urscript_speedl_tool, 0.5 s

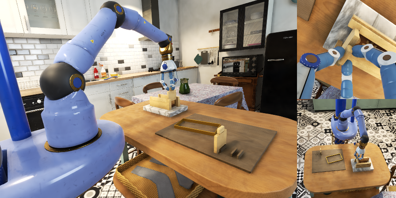R 114 153 869, 8 99 -9, -67 11 74, 14, tips 0 -12 148, 15 9 147, -14 9 147. Base. Camera 299, -2 23 97, 100 8 0

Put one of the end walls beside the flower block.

speedl(in_tool([0.000, 0.003, 0.025, 0.00, 0.00, 0.00]), a=5)
rq_move(254)
set_thumb([0.000, 0.000, 0.000])
set_index([0.000, 0.000, 0.000])
set_middle([0.000, 0.000, 0.000])
set_base([0.000, 0.000, 0.000])
